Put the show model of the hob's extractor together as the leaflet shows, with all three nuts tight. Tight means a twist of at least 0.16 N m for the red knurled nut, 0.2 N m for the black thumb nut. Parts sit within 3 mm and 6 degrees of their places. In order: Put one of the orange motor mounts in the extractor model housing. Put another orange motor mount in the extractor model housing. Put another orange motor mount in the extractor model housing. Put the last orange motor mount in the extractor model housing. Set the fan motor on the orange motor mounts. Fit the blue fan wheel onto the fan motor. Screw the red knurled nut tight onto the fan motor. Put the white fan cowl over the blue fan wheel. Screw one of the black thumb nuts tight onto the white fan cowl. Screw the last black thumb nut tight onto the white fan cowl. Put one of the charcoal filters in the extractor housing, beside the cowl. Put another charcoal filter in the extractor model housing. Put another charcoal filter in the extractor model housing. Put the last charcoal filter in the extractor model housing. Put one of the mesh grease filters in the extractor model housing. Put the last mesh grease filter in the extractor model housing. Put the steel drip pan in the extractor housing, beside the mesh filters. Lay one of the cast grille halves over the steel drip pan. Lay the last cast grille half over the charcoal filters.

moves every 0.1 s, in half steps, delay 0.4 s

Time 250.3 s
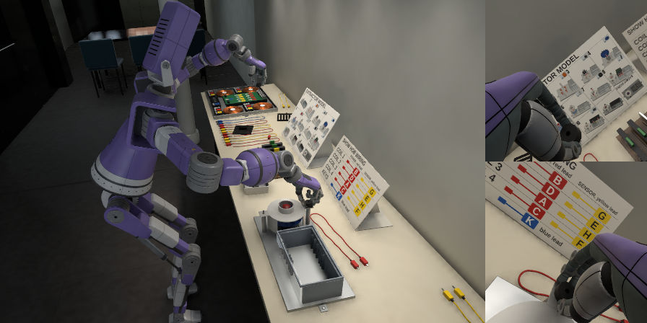C530 R548691507499600500599501515018t511535623i524566625m506569625r490544556e467624457 L512628668501600500400501496012t516473624i515437625m507455563r490457556e422609690

hold
R500500500500500500500
Rt514528488 Lt503484496i502516495
hold
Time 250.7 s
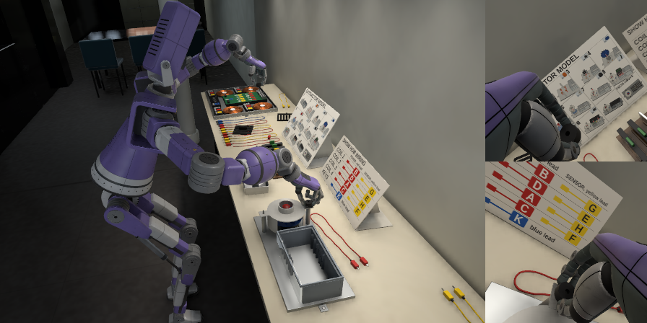C530 R548691507499600500600501504018t511535623i524566625m506568624r490544556e468625458 L512628668501600500400501496012t514472624i516437625m507455563r490457556e422609690

hold
R500500500500500500500
hold
hold
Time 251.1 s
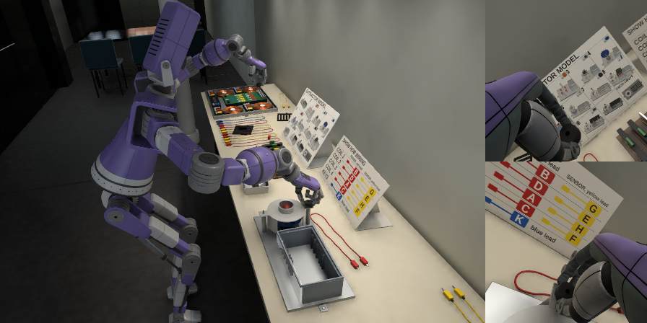C530 R548691507499600500600501505018t513535624i524566625m506569624r490544556e468625458 L512628668501600500400501496012t514472624i516437625m507455563r490457556e423609690

hold
Rt512524490i498490497m500490496
Rt506510497i499496499m500495499
Rt500499500i500501500m500500501
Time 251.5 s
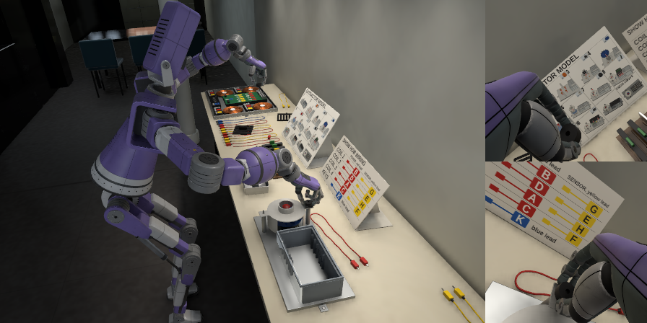C530 R548691507499600500600501506018t513535624i524566625m506569624r490544556e468625458 L512628668501600500400501496012t515472624i515437625m507455563r490457556e423609690

Rt500499500m500501500
Rt501499500i500502500m500501499
Rt501498500i500502500m500502499
Rt501495500i500504500m500504500
Rt502489500i500507500m500506501r500498504
Rt502491500i500505500m500503500r500499505
Ri500501500m501500500r500499505
Ri500498500m501497500r500499505
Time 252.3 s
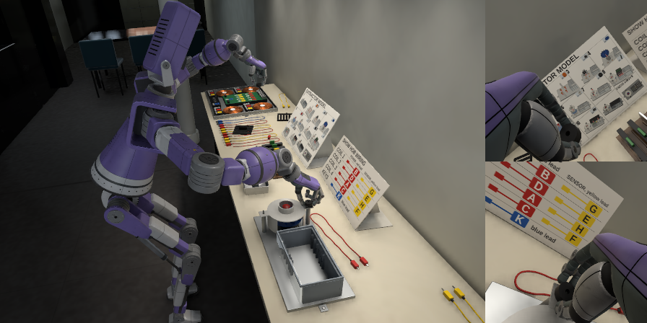C530 R548691507499600500600501505024t513532624i524569625m506571624r490544556e468625458 L512628668501600500400501496012t515472624i515437625m507455563r490457556e422609690

Rr500499505
Rr500499504
Rm500499500
hold
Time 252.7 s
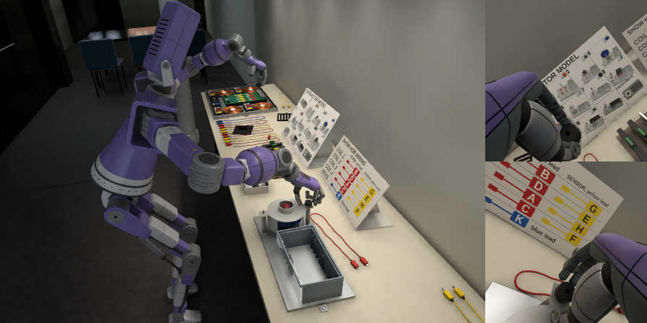C530 R548691507499600500600501505038t515522624i524575625m506575625r490542560e468625458 L512628668501600500400501496012t515472624i515437625m507455563r490457556e422609690

Rt500499500
R501490498500504500500
R502476497
R502460497
R501452498
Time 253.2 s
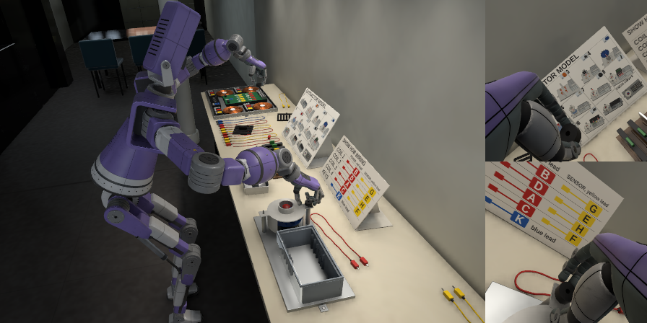C530 R548691507499600500600501505036t515521624i524573625m507573625r490541566e468625458 L512628668501600500400501496012t515472624i515437625m507455563r490457556e422609690

R500456500
R500468500
R500484500
R500494500
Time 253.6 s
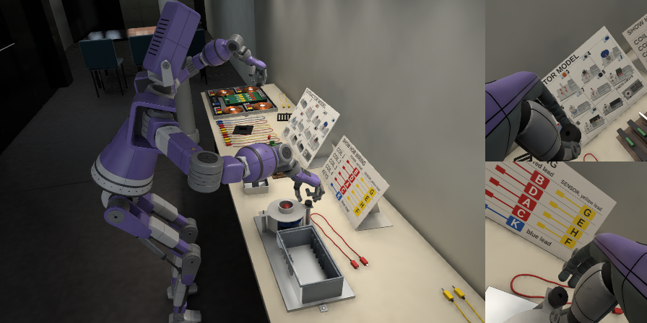C530 R548686507500600501600500503037t515521624i524573625m507573625r490541566e467624457 L512628668501600500400501496012t515472624i515437625m507455563r490457556e422609690

hold
Lt503483495
hold
Rt500498501i499503501m500498499
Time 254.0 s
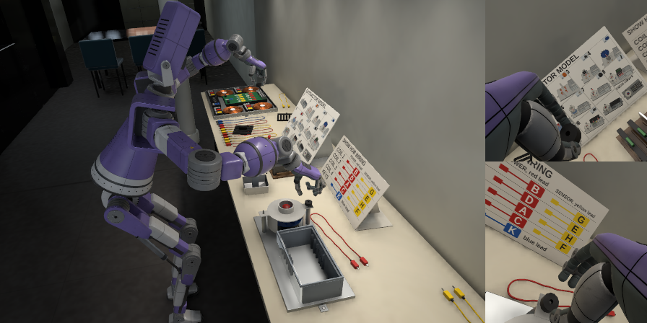C530 R548680507499600500600501503037t515521624i524573625m507573625r490541566e467622457 L512628668501600500400501496012t515472624i515437625m507455563r490457556e422609690

Rt500489502i497513503m499485490
Rt500479501i495521501m498476474
Rt501475499i495525498m499475460
Rt501478497m499488464
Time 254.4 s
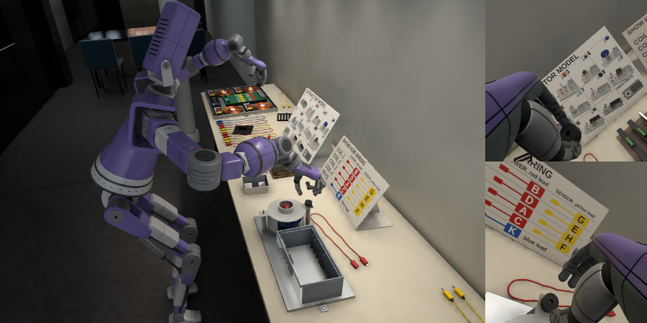C530 R548680507499600500600501503037t515521624i524573625m507572625r490541566e467622457 L512628668501600500400501496012t516472624i515437625m507455563r490457556e422609690

Ri497511497m501496481
Ri497504498m501499492
Rm501500496
Ri498501500
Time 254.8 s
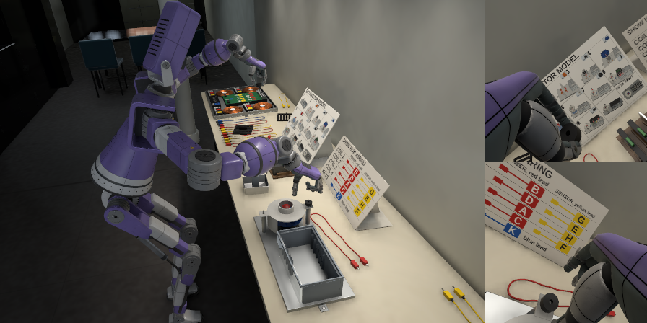C530 R548680507499600500600501503060t515497625i520599626m504544589r490541566e467622457 L512628668501600500400501496012t516472624i515437625m507455563r490457556e422609690

hold
R499500509t499510501i499488502
R496500527t500516502i500488502
R491502550498498499500t500515501i500489501
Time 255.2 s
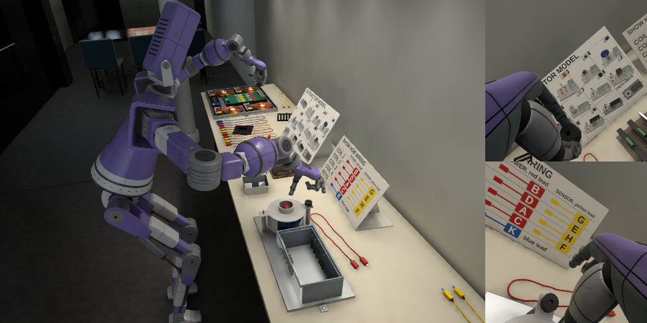C530 R548680507499600500600501503072t515488623i516605623m506543575r490541566e467622457 L512628668501600500400501496012t516472624i515437625m507455563r490457556e422609690

R486504576t500512500i500490500
R482504595500496500500t500511500i500489500e541508536
R480504604500496500500t500513500i500490500
R481502607500496500500t500511500i500489500
